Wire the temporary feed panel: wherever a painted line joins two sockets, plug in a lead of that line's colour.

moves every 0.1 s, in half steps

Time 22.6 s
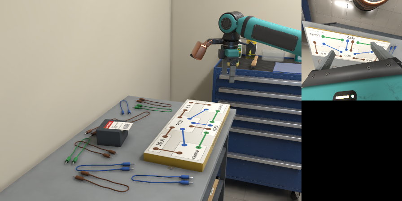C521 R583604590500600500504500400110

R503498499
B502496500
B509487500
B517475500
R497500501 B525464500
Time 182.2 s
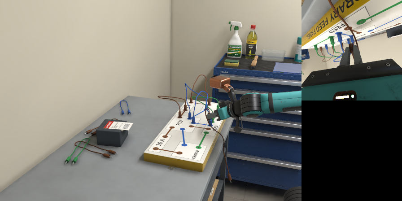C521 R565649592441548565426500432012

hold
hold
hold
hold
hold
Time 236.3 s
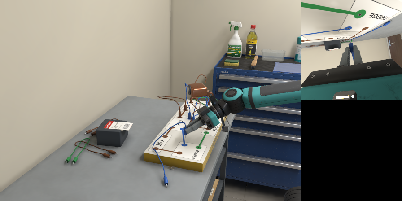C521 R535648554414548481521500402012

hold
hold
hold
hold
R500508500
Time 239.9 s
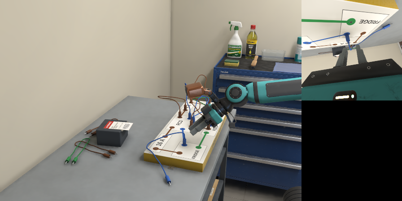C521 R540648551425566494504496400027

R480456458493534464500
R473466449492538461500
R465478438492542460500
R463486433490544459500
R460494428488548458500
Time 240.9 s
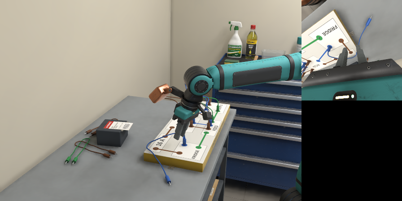C521 R525641523478597510438495421027

R464514431473550468500
R466526436470550469500
R469540441471550474500
R473552449470548477500
R476558456471544480500
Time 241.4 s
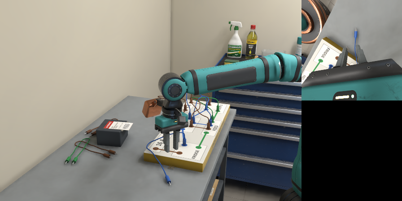C521 R518647509501600494413498451027

R481560467471542484500
R488556477475536488500
R494548487480528491500
R498536493489516496500
R499524497
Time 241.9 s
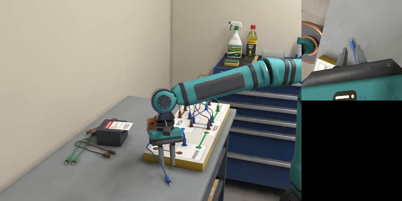C521 R515659504507597476403500474027

R502510501
R504502501500500500500
hold
R502498501
hold
R502502501
R502512501
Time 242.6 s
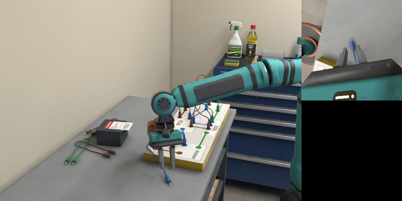C521 R515661504506597475403500475027

R502526501
R504540501
R504548501
R504546501
R502538501
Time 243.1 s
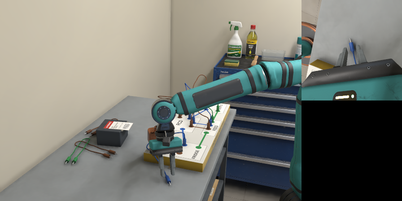C521 R515669504507597475403500475027

R502526501
R502516501
hold
hold
R502498501500500500473
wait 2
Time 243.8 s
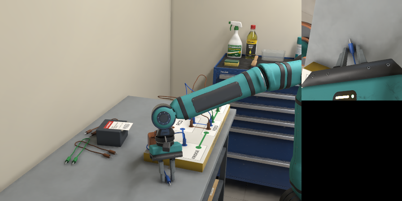C521 R515673504507597475403500475027

hold
hold
hold
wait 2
R501490503
R503480505
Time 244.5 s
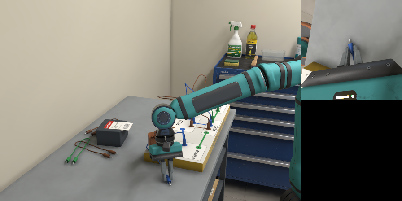C521 R515673504507597475403500475013

R505460516506504502500
R510440528511508504500
R513414544522516505500
R517392558530522506500
R517378569541528505500
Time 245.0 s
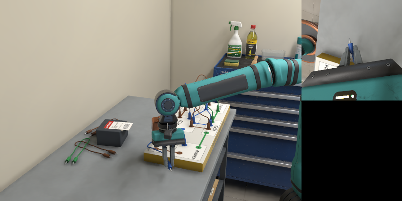C521 R517660511502599485402500483013

R519372576547532505500
R521374583550534502500
R523380590551536500500
R525398603550536495500
R528420614551536493500
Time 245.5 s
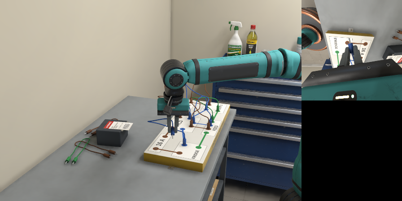C521 R520636527501599516400500505013

R533446631551536491500
R538466643550536489500
R539480652549536485500
R540490654550536483500
R539502650549536478500
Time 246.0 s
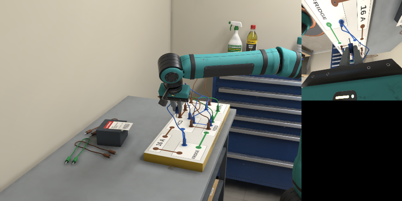C521 R528626559518584551406500534013

R539514643547534478500
R537538632546534475500
R533562618542532476500
R526580593535528476500
R520586568527522481500
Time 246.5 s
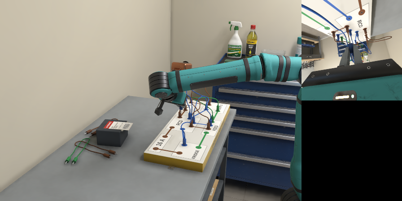C521 R535635587545560566417500556013

R514578540517514487500
R510564522509508492500
R506544508
R503528503
hold
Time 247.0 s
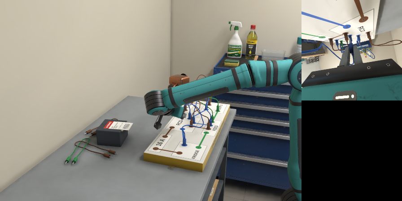C521 R536648592553552567421500562013

R503506499
R501500498
hold
hold
R506508502
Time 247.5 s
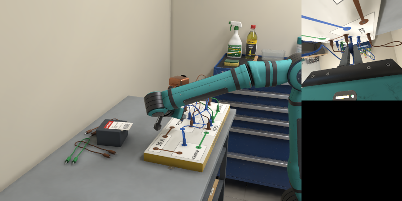C521 R536649592553552567421500562013

R509518505502500501500
R510528508
R506532506
R503530503
R503526499
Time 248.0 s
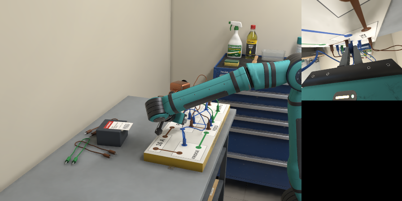C521 R537655594553551568421500562013

R501518496
R501510496
R501504498
hold
hold
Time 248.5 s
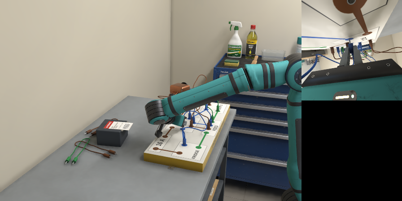C521 R537657593553551568421500562013

R501500498499500502509
hold
R499500497
R497498495
R496498492
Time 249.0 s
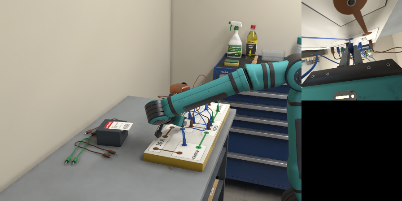C521 R537657593553551568421500562014

R494498492
hold
hold
hold
R501498498
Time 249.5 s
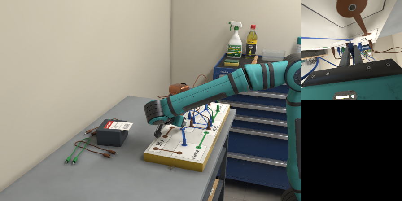C521 R536657592553551568421500562013

hold
R501498498500500500490
hold
R501502498
R501508498
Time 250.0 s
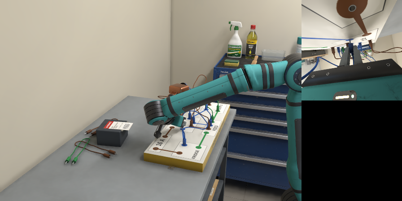C521 R536657592553551568421500562012

R500518500
R500524500
R500528500
R500532500
R500536500
